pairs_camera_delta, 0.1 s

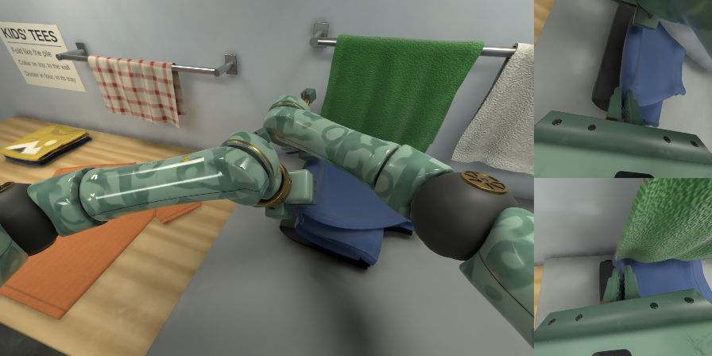R 134 -73 638, 47 14 87, 88 -9 -46, 7. L 63 46 490, 45 27 85, 89 -9 -44, 7. Base. Head 5 38. Camera 1256, 0 -79 -62

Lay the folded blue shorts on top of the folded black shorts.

R: position x=-8 y=+7 z=+9 rotation rx=+0.9 ry=-0.9 rz=+0.4 grip=-1 | L: position x=-8 y=+7 z=+8 rotation rx=+0.4 ry=-0.6 rz=+0.8 grip=-2 | base forward=+0 left=+0 turn_left=+0.0 | head pan=+0.1 tilt=+0.0
